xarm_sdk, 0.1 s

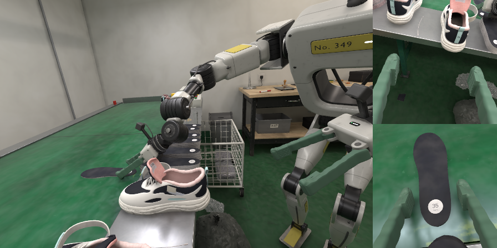R 851 -458 14, 58 -59 -56, -71 -70 0, 68. L 647 32 142, 65 -58 -50, -67 -75 0, 108. Camera 1009 148 363, -58 -75 -32, -77 63 -8
right.set_servo_cartesian([850.8, -457.7, 14.4, 179.7, -55.8, -45.0])
right.set_gripper_position(469)
left.set_servo_cartesian([647.3, 32.2, 142.1, -179.7, -60.0, -42.0])
left.set_gripper_position(743)

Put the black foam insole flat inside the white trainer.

right.set_servo_cartesian([851.8, -456.4, 12.3, 180.0, -55.9, -45.1])
right.set_gripper_position(244)
left.set_servo_cartesian([647.8, 32.3, 141.8, -179.8, -60.0, -42.0])
